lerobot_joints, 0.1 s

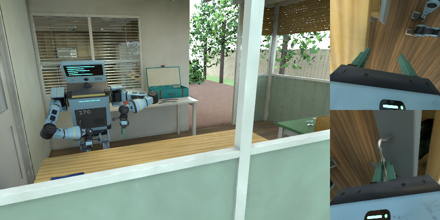R joints 87 15 -119 119 16 -92 29, 346 -38 711, 56 1 -83, 83 0 56, 10. L joints 116 67 -106 141 72 -72 -14, 344 240 872, 11 -11 -99, -99 0 -11, 80. Torso joints 415. Base. Camera 2086 32 1547, -91 31 -26, 32 95 -2
{"right_j1.pos": 86.9, "right_j2.pos": 15.2, "right_j3.pos": -118.6, "right_j4.pos": 119.0, "right_j5.pos": 16.4, "right_j6.pos": -91.9, "right_j7.pos": 29.4, "right_grip.pos": 9, "left_j1.pos": 115.5, "left_j2.pos": 66.9, "left_j3.pos": -106.2, "left_j4.pos": 141.3, "left_j5.pos": 72.3, "left_j6.pos": -72.4, "left_j7.pos": -13.5, "left_grip.pos": 72, "t1.pos": 415.0, "forward.pos": 0.0, "left.pos": 0.0, "turn_left.pos": 0.0}

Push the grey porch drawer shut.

{"right_j1.pos": 87.0, "right_j2.pos": 15.1, "right_j3.pos": -118.4, "right_j4.pos": 117.2, "right_j5.pos": 15.1, "right_j6.pos": -91.7, "right_j7.pos": 29.5, "right_grip.pos": 0, "left_j1.pos": 115.5, "left_j2.pos": 66.9, "left_j3.pos": -106.2, "left_j4.pos": 141.3, "left_j5.pos": 72.3, "left_j6.pos": -72.4, "left_j7.pos": -13.6, "left_grip.pos": 72, "t1.pos": 415.0, "forward.pos": 0.1, "left.pos": 0.0, "turn_left.pos": 0.0}
